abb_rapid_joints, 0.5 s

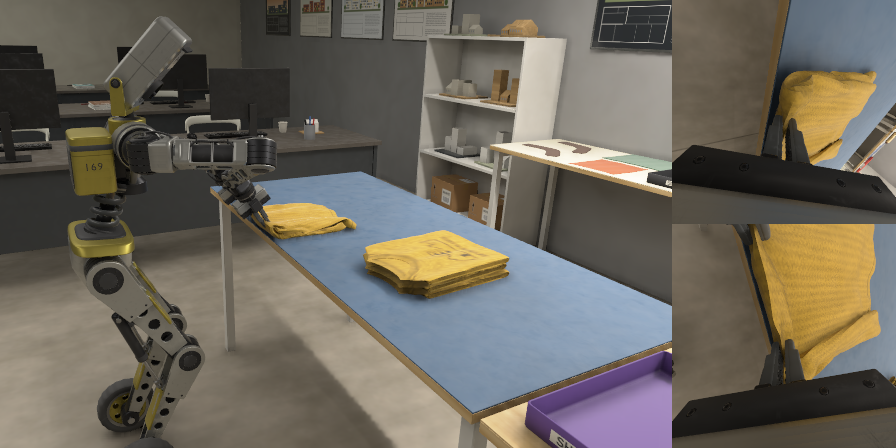R joints 93 30 -117 121 -138 64 15, 437 -67 44, 53 13 -84, 84 0 54, 6. L joints 60 35 -82 121 -147 83 172, 436 66 46, 54 -13 -83, 84 0 54, 6. Torso joints 379. Base. Camera -194 -1729 646, 45 83 -32, 88 -47 3
T_ROB_R: MoveAbsJ [93.0,30.2,-117.3,120.6,-138.0,64.5,15.4], vmax, fine, tool0;
T_ROB_R: g_MoveTo 5.6;
T_ROB_L: MoveAbsJ [60.1,34.8,-82.0,120.8,-147.3,82.8,172.2], vmax, fine, tool0;
T_ROB_L: g_MoveTo 6.3;
Set_torso [379.0];
Set_base [0.0,0.0,0.0];

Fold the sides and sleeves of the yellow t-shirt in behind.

T_ROB_R: MoveAbsJ [89.7,29.7,-119.1,123.5,-144.0,67.4,20.1], vmax, fine, tool0;
T_ROB_R: g_MoveTo 4.0;
T_ROB_L: MoveAbsJ [53.1,34.8,-80.5,123.6,-153.7,84.9,172.2], vmax, fine, tool0;
T_ROB_L: g_MoveTo 4.0;
Set_base [-0.2,0.0,0.0];
